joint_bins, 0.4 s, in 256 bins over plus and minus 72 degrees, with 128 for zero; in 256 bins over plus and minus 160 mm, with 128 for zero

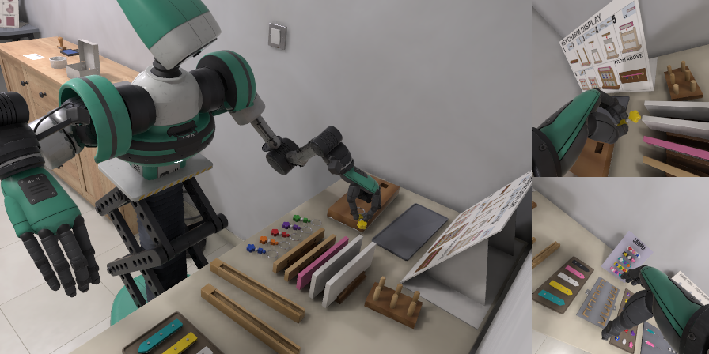R joints 10 75 39 115 80 -97 15, 415 -435 316, 0 0 -100, 100 0 0, 96, tips 15 -12 123, 21 106 124, 4 106 125, -13 107 122, -28 104 102. L joints 34 25 -19 116 3 -104 56, 543 235 120, 12 -5 -99, -81 -59 -7, 7, tips 14 -36 124, 24 -57 125, 6 -57 125, -10 -42 56, -22 -41 51. Torso joints 228. Base. Camera 902 -585 738, -55 65 -52, 74 67 6

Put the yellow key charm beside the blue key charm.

128 128 128 128 128 128 128 255 128 128 128 128 128 128 128 128 128 128 128 128 128 128 128 112 135 128 149 150 141 105 0 128 128 128 128 128 128 128 128 128 128 128 128 128 128 128 128 128 128 128
